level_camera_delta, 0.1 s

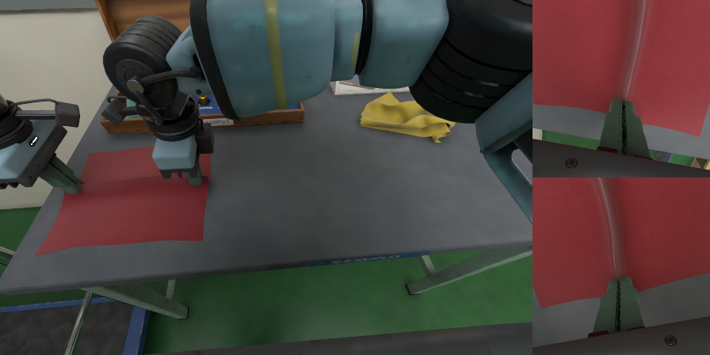R -129 326 246, -3 100 2, -9 -2 100, 2. L -345 326 228, 3 100 1, 8 1 -100, 2. Base. Head -4 53. Camera 354, 0 80 60, 100 0 0

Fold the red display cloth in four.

R500478508502500500499 L499478508502500500499 B500500500
